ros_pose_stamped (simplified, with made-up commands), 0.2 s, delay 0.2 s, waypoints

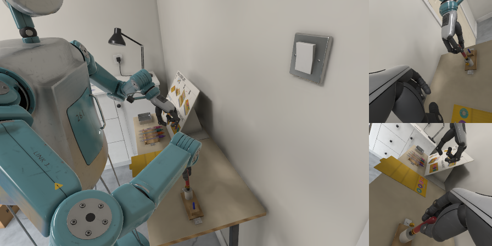R 426 -82 854, 0 6 -100, 17 98 6, 4, tips 16 37 124, 23 56 125, 6 57 125. L 388 141 922, 6 -4 -100, -82 56 -7, 11, tips 17 -28 106, 17 -66 108, 6 -44 74. Base. Camera 401 -644 1353, 6 88 -47, 99 -11 -8
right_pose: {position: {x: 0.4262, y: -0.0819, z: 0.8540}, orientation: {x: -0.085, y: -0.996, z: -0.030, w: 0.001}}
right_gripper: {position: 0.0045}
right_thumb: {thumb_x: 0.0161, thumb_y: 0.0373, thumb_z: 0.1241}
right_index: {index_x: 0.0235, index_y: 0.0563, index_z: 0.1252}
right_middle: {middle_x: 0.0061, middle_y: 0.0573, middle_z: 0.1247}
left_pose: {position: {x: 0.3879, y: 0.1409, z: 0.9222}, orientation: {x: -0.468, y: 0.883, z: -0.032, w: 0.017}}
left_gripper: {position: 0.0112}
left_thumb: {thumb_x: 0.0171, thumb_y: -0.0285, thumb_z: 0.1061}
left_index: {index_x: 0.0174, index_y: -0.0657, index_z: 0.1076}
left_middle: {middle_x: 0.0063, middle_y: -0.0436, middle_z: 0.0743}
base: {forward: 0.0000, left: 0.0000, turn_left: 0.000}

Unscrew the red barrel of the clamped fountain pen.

right_pose: {position: {x: 0.4271, y: -0.0813, z: 0.8556}, orientation: {x: 0.124, y: -0.992, z: -0.033, w: 0.009}}
right_gripper: {position: 0.0000}
right_thumb: {thumb_x: 0.0162, thumb_y: 0.0467, thumb_z: 0.1211}
right_index: {index_x: 0.0234, index_y: 0.0524, index_z: 0.1243}
right_middle: {middle_x: 0.0057, middle_y: 0.0529, middle_z: 0.1229}
left_pose: {position: {x: 0.3886, y: 0.1406, z: 0.9228}, orientation: {x: -0.467, y: 0.883, z: -0.033, w: 0.017}}
left_gripper: {position: 0.0116}
left_thumb: {thumb_x: 0.0169, thumb_y: -0.0280, thumb_z: 0.1062}
left_index: {index_x: 0.0168, index_y: -0.0654, index_z: 0.1078}
left_middle: {middle_x: 0.0066, middle_y: -0.0440, middle_z: 0.0748}
base: {forward: 0.0000, left: -0.0002, turn_left: 0.000}
